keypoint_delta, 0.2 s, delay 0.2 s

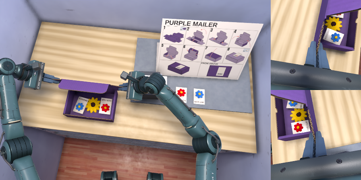R -62 861 291, -61 77 19, 12 -15 98, 2. L -352 864 326, 62 79 5, -10 14 -98, 2. Base. Camera 1026, 0 95 31, 100 1 0

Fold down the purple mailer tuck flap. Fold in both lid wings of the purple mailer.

R491503476507495540515497529 L502504478503495539494497530 B500500500
